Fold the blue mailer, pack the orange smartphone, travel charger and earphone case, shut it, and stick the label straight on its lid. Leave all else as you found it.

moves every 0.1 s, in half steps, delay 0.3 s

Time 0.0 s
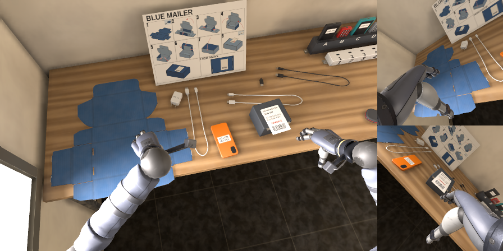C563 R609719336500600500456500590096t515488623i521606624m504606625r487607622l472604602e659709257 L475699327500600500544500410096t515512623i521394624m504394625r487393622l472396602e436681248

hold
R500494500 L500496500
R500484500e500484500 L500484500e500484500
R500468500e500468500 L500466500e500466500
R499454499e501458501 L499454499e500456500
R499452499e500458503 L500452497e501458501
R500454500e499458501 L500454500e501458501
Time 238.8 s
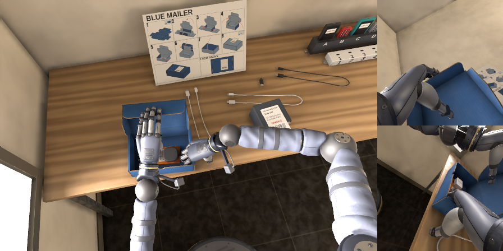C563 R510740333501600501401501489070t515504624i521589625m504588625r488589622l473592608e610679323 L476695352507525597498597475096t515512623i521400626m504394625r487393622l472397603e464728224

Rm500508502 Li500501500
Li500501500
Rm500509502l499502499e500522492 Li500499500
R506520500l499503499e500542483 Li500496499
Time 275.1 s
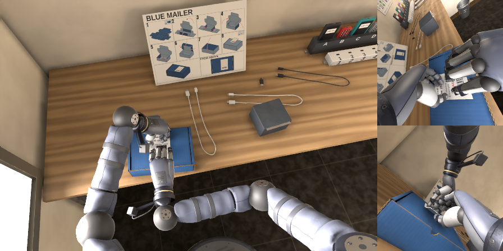C563 R476719331497572569485431571017t516538625i528570629m503571626r488575622l472577609e560710297 L473722347484598493411482457025t515473625i521435625m504433625r487432622l473430610e442682268

R499500493
R502502490497500500500i498504500m501502500 Li500496501
R500502489m501502499 L493512498
R500504492i498504500m501502499 Li500496501
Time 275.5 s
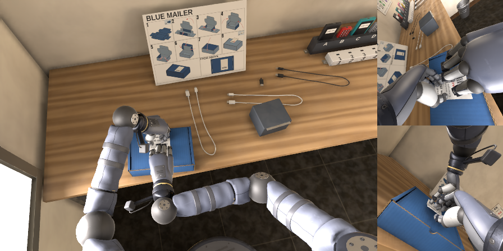C563 R476719330498582558484443580017t516539625i528571629m503571626r488575622l472577609e559706301 L473721347484598493411482457025t515473625i521435625m504433625r487432622l473430610e442682268

Ri498504500m500502499
Ri498504500 Li500495501
Ri498504500
Ri498504499
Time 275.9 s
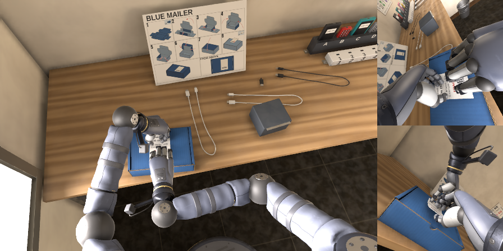C563 R476720328498582558484443580021t516539625i526576629m504573625r488575622l472577609e559706300 L472721347484598493411482457025t515473625i521434625m504433625r487432622l473430610e442682268

Ri497504499 Li500495501
Ri498504499
R499500501i499500499 Li500494501m500499501
R499500499
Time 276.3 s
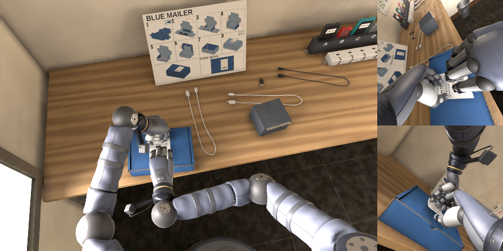C563 R476720328498582558484443580024t516539625i523581628m504574625r488575622l472577609e559706300 L472721347484598493411482457025t515473625i521434625m504433625r487432622l473430610e442682268

Ri500497500
Ri500496500
hold
Ri500499499
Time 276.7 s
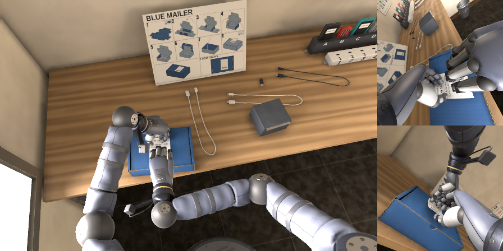C563 R476720327498582558484443580024t516539625i522580627m504574625r488575622l472577609e558706300 L472721347484598493411482457025t515473625i521433625m504433625r487432622l473430610e442682268

R500500500i500499499 Li500494502
R500500497
R500500494i499497499
R499500493 Li500493501m501499501
R499500493
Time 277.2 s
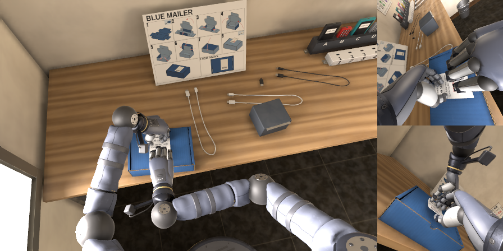C563 R476719327498582558484443580022t516539625i522577626m504574625r488575622l472577609e558706300 L472721347484598493411482457025t515473625i521434625m504433625r487432622l473430610e442682268

R500500492i500499500
R500500492 Li500493501m500499501
R502500493
R500502497
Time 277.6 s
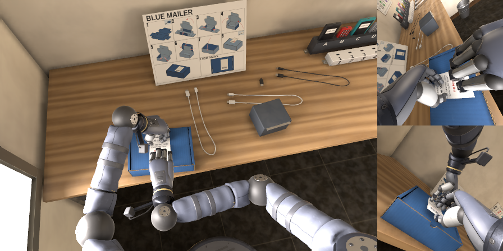C563 R476719325498582558484443580021t516538625i521574625m504574625r488575622l472577609e558707299 L472721347484598493411482457025t515473625i521433625m505433626r487432622l473430610e442682268

R500502500
hold
Lm499498500
Li500493501
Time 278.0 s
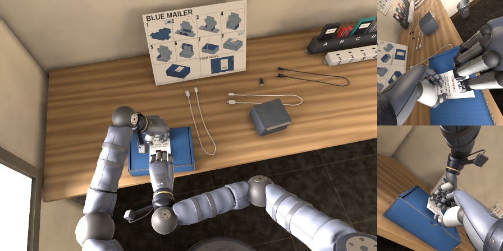C563 R476719323498582558484443580020t516538625i521574625m504574625r488575622l472577609e558707298 L472721347484598493411482457025t515473625i521433625m505433626r487432622l473430610e442682268

hold
Rt500497500i500497500m500497500r500497500l500496500 Li500493501
R500502494516500502500t499490500i500491500m500491500r500491500l501491500
R502502482538498505500e504512487 L496512501497500503500m500499501
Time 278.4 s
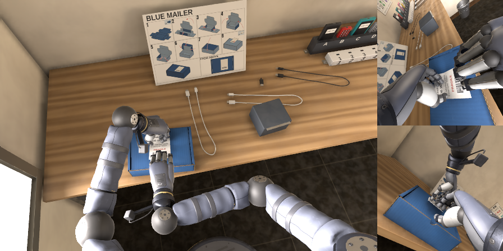C563 R476719323498582558484443580020t516538625i521574625m504574625r488575622l472577609e558707298 L472721347484598493411482457026t515473625i521433625m504432625r487432622l473430610e442682268

R502504473554498507500e509530469
R502504473558498508500l500498500e514542454 L494514500
R503506475558496508500e516542451 Li500493502
R505510476555496505500e516536456 L494514500497500503500
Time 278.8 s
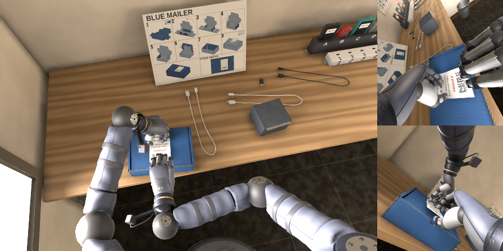C563 R476719321496569572485428568021t515530625i521566626m504566625r488566622l473568609e559710295 L472721347483598492411482457026t515473625i521433625m504432625r487432622l473430610e442682268

R514526483537498503500e523534461 L493514501
R528546492e535534467 L493516501496498504500
R531554503499500501500e537530470
R521552510494500500500e527522476 Li500494501
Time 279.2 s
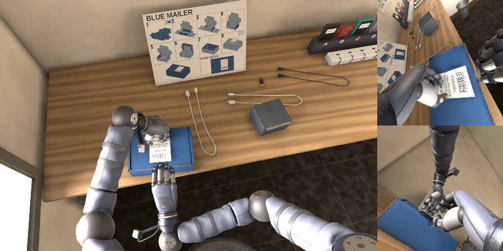C563 R478719316492534594487406533021t515529625i521565625m504565625r488566622l473567609e563719285 L472721347483598492411481458026t515473625i521432626m504432626r487432622l473430610e442682268

R508544514 L493516496499500504500
R501536516 L493518487m500500501
R497524511 L495518474m501500500
L498520460
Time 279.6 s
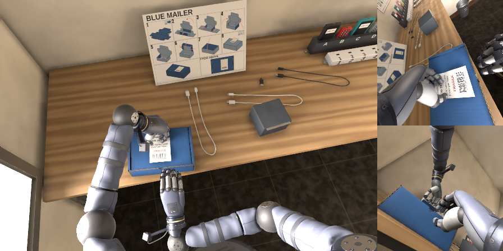C563 R483729316491534594488406533021t515529625i521565625m504565625r488566622l473567609e568723281 L472721347482598491412480457026t515473625i521432626m504432626r487432622l473430610e442682268

R499502501 L499520453i502496501m500500499
L498522452i502497501
L499522453
L501520455i502497501
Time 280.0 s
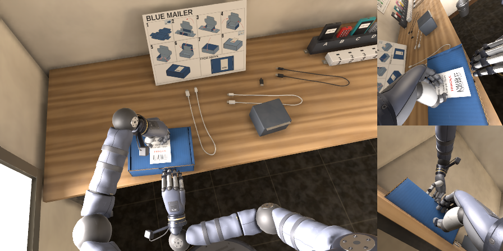C563 R483734318491534594488406533021t515529625i521564625m504565625r488566622l473567609e568724280 L472721342482598492412480456027t515473625i520431626m505432626r487432622l473430610e438685263

L501520455
L499518456
R520492498 L498500463
R553474488i501501500 L493472476
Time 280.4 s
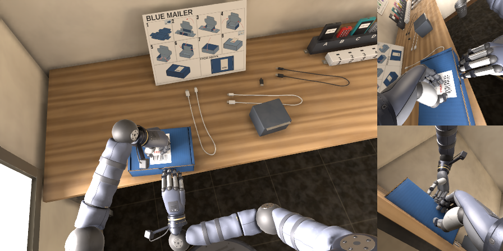C563 R483733318491534594488406533021t515529625i521564625m504565625r488566622l473567609e568724280 L473722333482598492412480457025t515473624i521433625m504432625r487432622l473430610e433688257

R568462487 L475454485499496499500i501496501
R568454493503500500500e569508503 L449452482503492494500i499502499
R559452498507500502500 L420462475506486492500i499504499
R551452501510500502500i499500500 L401470470506484489500
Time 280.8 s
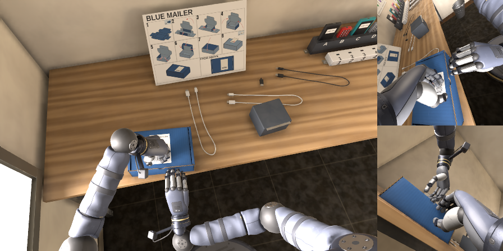C563 R490730316491534593488406533021t515529625i521565625m504565625r488566622l473567609e578725282 L472718327481598491412479457028t515473624i522429626m504432625r487432622l473430610e429687253

R549450505510502502500 L393476470507482487500
R552448505508502500500 L394476471507482487500
R540462503506500500500 L396474470506482489500
R518484502504500501500 L396474470507482490500
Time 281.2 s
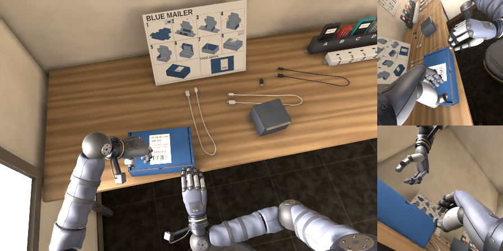C563 R503719316490530595488405529022t515529625i521565625m504565625r488566622l473567609e590725284 L454710321489599493416488447026t515473624i521432626m504432625r487432622l473430610e420685240

L423482477506488492500
L465494490
L494500500500498500500
hold
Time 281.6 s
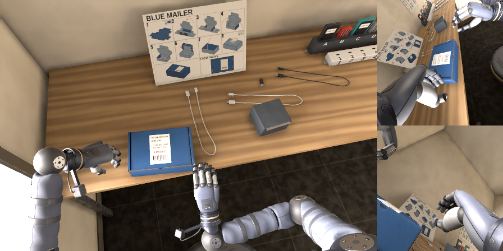C563 R510712317491526596489404525022t515529625i521565625m504565625r488566622l473567609e595724286 L432705315498600499424498435026t515473624i521432626m504432625r487432622l473430610e414682229

hold
hold
hold
R499500499 L500500500
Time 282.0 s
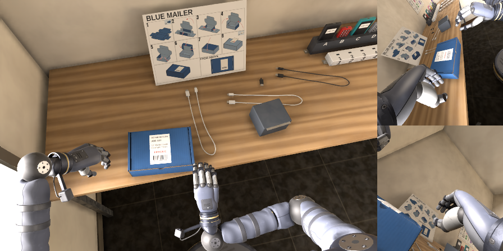C563 R510712317491526596489404525022t515529625i521565625m504565625r488566622l473567609e595724286 L430704315500600499424499434026t515473624i521432626m504432625r487432622l473430610e413682228

hold
hold
R501498499m500501500l500501500 L500498497t500501500
R511492497t500491500i500509500m500509500r500509500l500509500 L499494493t500509500i500491500m500491500r500491500l500491500e493490493
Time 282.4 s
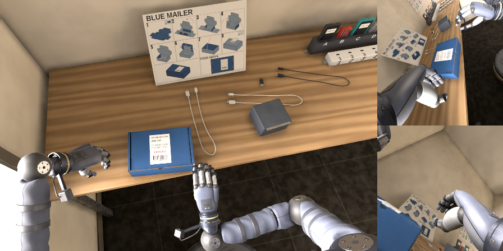C563 R509712317491526596489404525022t515529625i521565625m504565625r488566622l473567609e595724286 L430704315499600499424499435026t515473624i521432626m504432625r487432622l473430610e413682228

R524486496t500483500i500517500m500517500r500512500l500514500e527506485 L497490489t500518500i500483500m500483500r500483500l500483500
R528482495t500481500i500518500m500518500r500517500l500518500e531506484 L497486486i500484500m500484500r500484500l500487500
R530480496r500513500 L499486484m500491500
R528482498 L497486486l500497499
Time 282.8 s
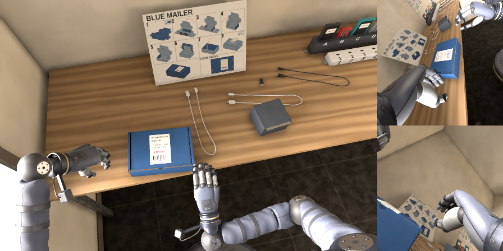C563 R511711317491526596489404525032t515524625i521570625m504571625r488571622l473573609e598724285 L429704314499600499425499434037t515479625i521427626m504427625r487427622l473424610e412681227

R528484498 L496486487
R528482495 L497486486
R528482495 L497486486
R528482495 L497486486
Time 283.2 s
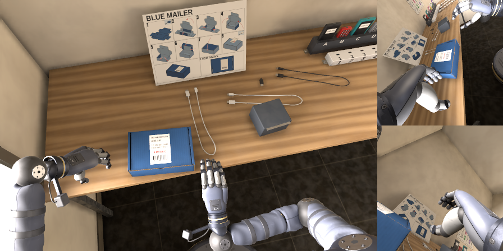C563 R517707316491526596489404525062t515508625i521585625m504585625r488586622l473588609e604724284 L429700311499600499424499434062t515491625i521414626m504415625r487414622l473413609e411679224

R525482498 L497488486
R516488499 L499492493
hold
L500500500
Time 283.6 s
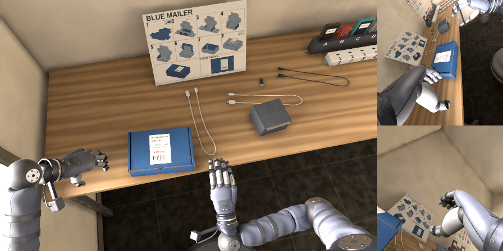C563 R523703315490526596489404525063t515507625i521585625m504585625r488586622l473588609e609723285 L428697308499600499424499434062t515492624i521414626m504415625r487414622l473411609e410678222

hold
hold
hold
R503500500
hold
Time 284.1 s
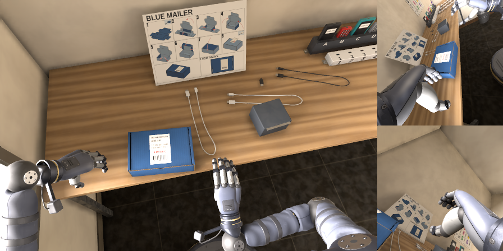C563 R525702314491526596489404525063t515507625i521585625m504585625r488586622l473588609e609722285 L428697307499600499424499434062t515492624i521414626m504415625r487414622l473411609e410678222

hold
hold
hold
hold
hold
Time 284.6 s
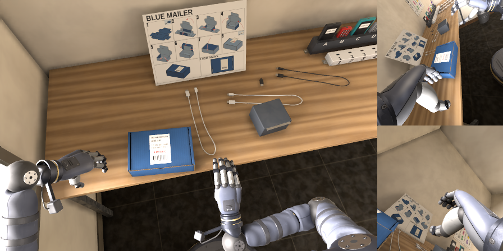C563 R525702314491526596489404525063t515507625i521585625m504585625r488586622l473588609e610722285 L428697307499600499424499434062t515492624i521414626m504415625r487414622l473411609e410678222

hold
hold
hold
hold
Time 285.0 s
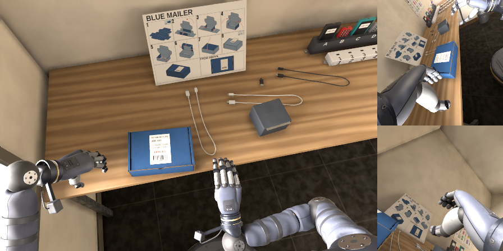C563 R525702315491526596489404525063t515507625i521585625m504585625r488586622l473588609e610722285 L428697307499600499424499434062t515492624i521414626m504415625r487414622l473411609e410678222

hold
hold
hold
hold
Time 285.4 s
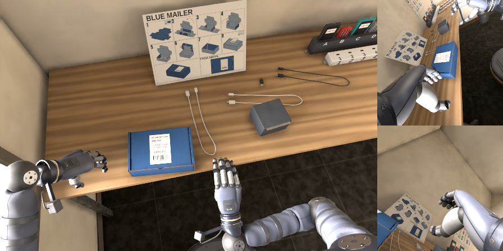C563 R525702315491526596489404525063t515507625i521585625m504585625r488586622l473588609e610722285 L428697307499600499424499434062t515492624i521414626m504415625r487414622l473411609e410678222

done
